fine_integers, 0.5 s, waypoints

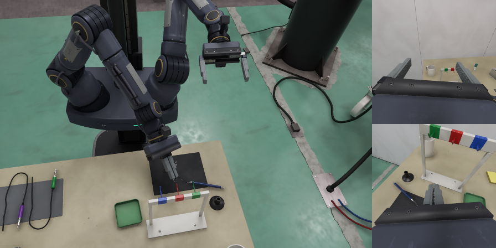R 484 185 122, 77 35 -53, 50 -85 16, 2. L 327 333 413, 100 0 -9, -1 -100 -8, 110. Camera 954 116 1054, -58 11 -80, 8 99 8
48377,18516,12174,-25276,-8016,-14526,186,32697,33303,41259,-22786,912,-20769,11000

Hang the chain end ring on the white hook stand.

48963,22426,15510,-22604,-3867,-19548,283,32705,33302,41246,-22780,923,-20767,11000
